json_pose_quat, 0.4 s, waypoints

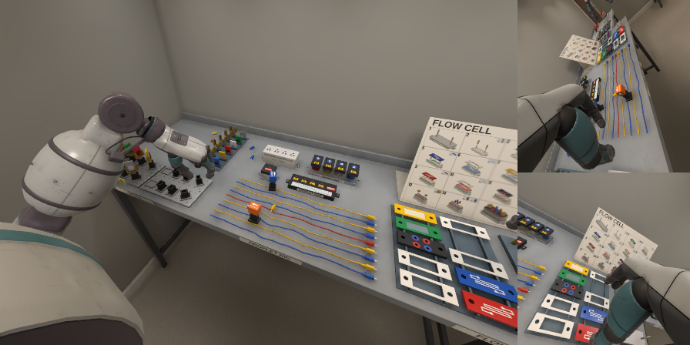R 629 -230 222, 0 0 -100, 100 0 0, 119, tips 21 -14 152, 30 130 154, 6 130 155. L 473 474 159, 23 15 -96, -61 80 -2, 21, tips 21 -29 153, 23 -87 155, 8 -55 93. Base. Head 36 40. Camera 198 50 561, 62 45 -64, 59 -81 0
{"right": {"position": [0.629, -0.230, 0.222], "rotation": [0.001, 0.707, 0.707, 0.000], "gripper": 0.119, "thumb": [0.021, -0.014, 0.152], "index": [0.030, 0.130, 0.154], "middle": [0.006, 0.130, 0.155]}, "left": {"position": [0.473, 0.474, 0.159], "rotation": [0.135, -0.318, 0.938, 0.035], "gripper": 0.021, "thumb": [0.021, -0.029, 0.153], "index": [0.023, -0.087, 0.155], "middle": [0.008, -0.055, 0.093]}, "base": [0.000, 0.000, 0.000], "head": [0.628, 0.699]}

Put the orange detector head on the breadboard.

{"left": {"position": [0.487, 0.433, 0.160], "rotation": [0.106, -0.090, 0.990, -0.002], "gripper": 0.022, "thumb": [0.022, -0.029, 0.153]}}
